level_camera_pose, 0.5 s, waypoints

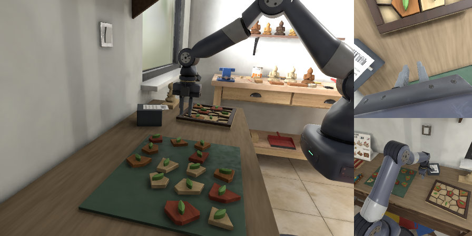R 50 259 896, 0 100 1, 96 0 -28, 24. Base. Camera 344, 2 30 95, 100 -5 0
R512565474500600501596500472024 B500500500

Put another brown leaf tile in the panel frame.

R491565431500600500599500517024
